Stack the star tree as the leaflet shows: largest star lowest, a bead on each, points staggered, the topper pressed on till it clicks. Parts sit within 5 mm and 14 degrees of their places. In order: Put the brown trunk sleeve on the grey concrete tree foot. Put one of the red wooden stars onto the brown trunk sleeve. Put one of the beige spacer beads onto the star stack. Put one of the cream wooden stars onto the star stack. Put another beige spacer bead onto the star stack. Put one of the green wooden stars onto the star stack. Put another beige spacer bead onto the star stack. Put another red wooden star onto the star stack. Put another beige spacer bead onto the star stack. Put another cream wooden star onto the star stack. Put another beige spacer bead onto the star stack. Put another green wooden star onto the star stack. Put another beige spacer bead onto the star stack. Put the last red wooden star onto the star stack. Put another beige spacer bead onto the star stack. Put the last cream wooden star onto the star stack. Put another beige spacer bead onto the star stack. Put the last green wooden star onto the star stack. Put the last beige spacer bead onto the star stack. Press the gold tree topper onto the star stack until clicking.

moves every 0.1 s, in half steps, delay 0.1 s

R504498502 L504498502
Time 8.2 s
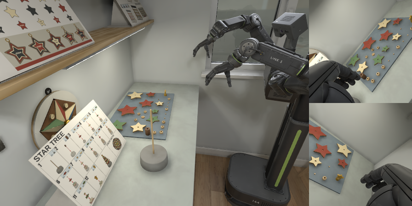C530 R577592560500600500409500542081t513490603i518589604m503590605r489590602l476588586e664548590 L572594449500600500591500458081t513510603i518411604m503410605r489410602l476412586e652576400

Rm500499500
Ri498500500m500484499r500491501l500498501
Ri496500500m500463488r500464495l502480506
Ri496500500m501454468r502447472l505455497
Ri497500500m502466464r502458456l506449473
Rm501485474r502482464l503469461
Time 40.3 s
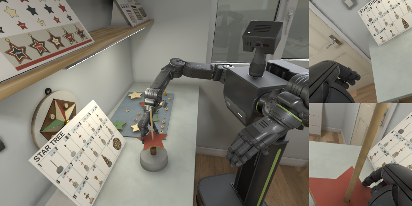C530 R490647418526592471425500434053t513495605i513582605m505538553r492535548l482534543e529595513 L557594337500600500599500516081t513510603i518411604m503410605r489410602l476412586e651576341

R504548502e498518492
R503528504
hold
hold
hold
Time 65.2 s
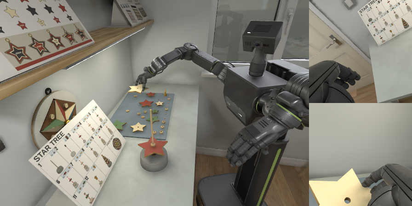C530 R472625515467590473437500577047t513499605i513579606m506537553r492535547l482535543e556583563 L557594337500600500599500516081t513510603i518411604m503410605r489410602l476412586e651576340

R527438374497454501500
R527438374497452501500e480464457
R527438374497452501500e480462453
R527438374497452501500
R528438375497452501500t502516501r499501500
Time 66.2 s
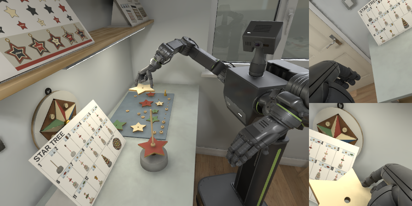C530 R484599461492590457402501519047t514499605i513579606m506537553r491536547l482535543e547570542 L558594337500600500599500516081t513510603i518411604m503410605r489410602l476412586e651576341

R529464366497464501500e468490411
R530476368497470501500
R528486375497478501500
R524496391
R521504409497494501500
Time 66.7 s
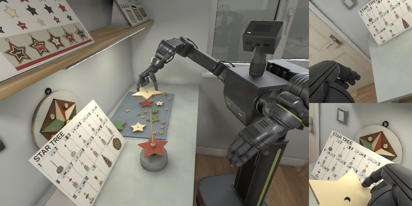C530 R490592430504590456400501493047t514499605i513579606m506537553r491536547l482535543e540567520 L557594337500600500599500516081t513510603i518411604m503410605r489410602l476412586e651576341

R516520436
R514534457
R507544479
R504542493
R503528499t499516501
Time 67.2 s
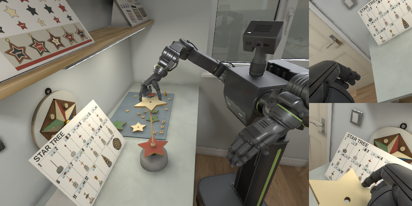C530 R493597418504589455400500491047t514499605i513579606m506537553r491536547l482535543e539568513 L558594337500600500599500516081t513510603i518411604m503410605r489410602l476412586e651576341

R504514502
hold
hold
hold
Rt502516501
hold
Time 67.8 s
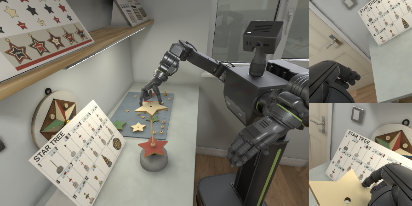C530 R493601418504589455400500491047t512499605i513579606m506537553r491536547l482535543e538569513 L558594337500600500599500516081t513510603i518411604m503410605r489410602l476412586e651576341

R502498505
hold
R502498505
hold
hold
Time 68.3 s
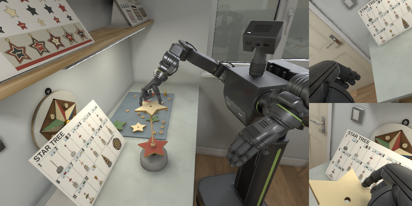C530 R493601418504589455400500491047t513499605i513579606m506537553r491536547l482535543e538569513 L558594337500600500599500516081t513510603i518411604m503410605r489410602l476412586e651576341

hold
R501502503504498502500
R501506503507498504500
R501510503
R503510504
R503512504
R503510504
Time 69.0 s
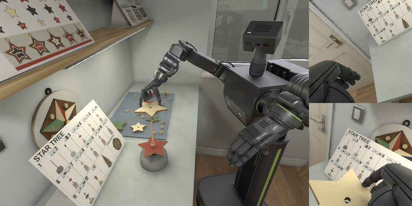C530 R492603419503591458400499490047t513499605i513579606m506537553r491536547l482535543e538570513 L558594337500600500599500516081t513510603i518411604m503410605r489410602l476412586e651576341

hold
hold
hold
hold
R502508501
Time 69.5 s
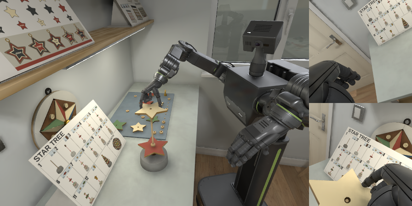C530 R493604419503591458400499490047t513499605i513579606m506537553r491536547l482535543e538570513 L558594337500600500599500516081t513510603i518411604m503410605r489410602l476412586e651576341

R502518501
R502536501
R501554503t500516501e494514499
R501576503
R503594504
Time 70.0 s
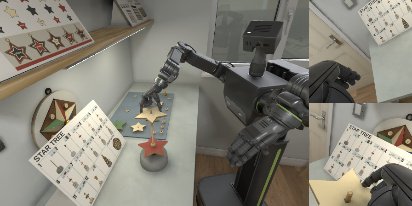C530 R492611418503591458400499490047t513499605i513579606m506537553r491536547l482535543e537572513 L558594337500600500599500516081t513510603i518411604m503410605r489410602l476412586e651576341

R503608504
R503618504
R503616504
R503610504
R503594504
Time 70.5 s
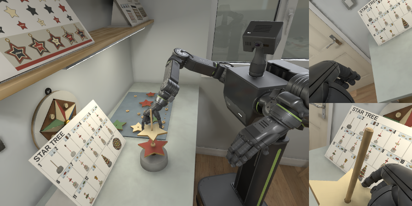C530 R492637418503591458400499490047t513499605i513579606m506537553r491536547l482535543e532583512 L557594337500600500599500516081t513510603i518411604m503410605r489410602l476412586e651576341

R504578502
R504560502
R504544502
R501524503
R501510503
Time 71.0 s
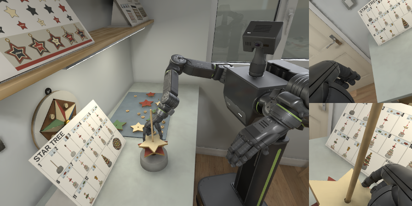C530 R492650418503591458400499490047t513499605i513579606m506537553r491536547l482535543e530590511 L558594337500600500599500516081t513510603i518411604m503410605r489410602l476412586e651576341

hold
hold
Rt500512501i500488501
Rt500504501i500496501
Rt500499500i500501500
Rt500499500i500501500
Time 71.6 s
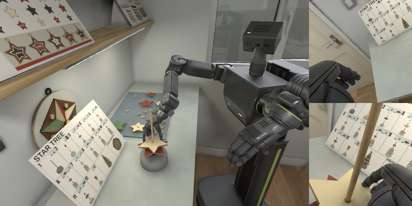C530 R492650418503591458400499490048t513498605i513580606m506537553r491536547l482535543e530590511 L558594337500600500599500516081t513510603i518411604m503410605r489410602l476412586e651576341

R501492503t500499500i500501500
R501484503t500498500i500502500
R501474503t500495499i500505499m500500501r500499501l500500501
R504468502m500499505r500500503l500500502e505478498
R504474502i500503499m500499506r500498505l501498504
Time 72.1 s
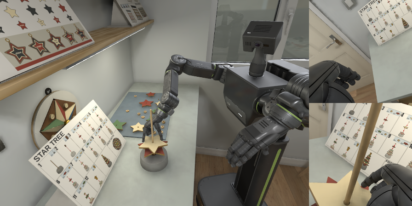C530 R492648419503591458400499490054t513494605i513584605m506537553r491536548l481535543e530589511 L557594337500600500599500516081t513510603i518411604m503410605r489410602l476412586e651576341

Rm500499506r500499503l500499503
Rm500500505l501498503
Rr500500502l501499502
Rl501499502
hold
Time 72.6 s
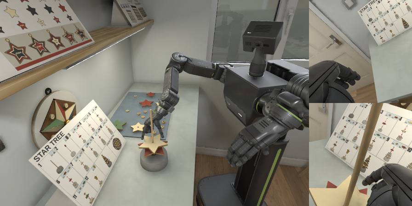C530 R492645418503591458400499490058t513491604i513587604m506536562r491534553l482533548e531587511 L558594337500600500599500516081t513510603i518411604m503410605r489410602l476412586e651576341

Rr500500502l500500501
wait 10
R507498517t500503501i500497501
R512498536t500509501i500490501
R521498559t500514501i500486501
R526498575t500511500i500488500
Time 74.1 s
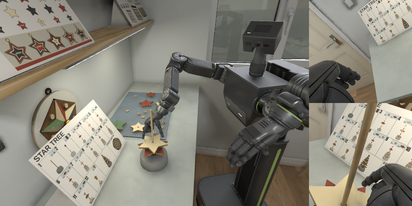C530 R493645420503591458400499490052t513495605i513583605m506536562r491534555l482532550e531586514 L557594337500600500599500516081t513510603i518411604m503410605r489410602l476412586e651576341

R531502594497498501500t500508499i500489499
R536508607t500509500i500489500
R538518616495496497500t500510500i500495500e534510615
R539526618495494497500i500496500
R542536617495494497500t500502499i500495499
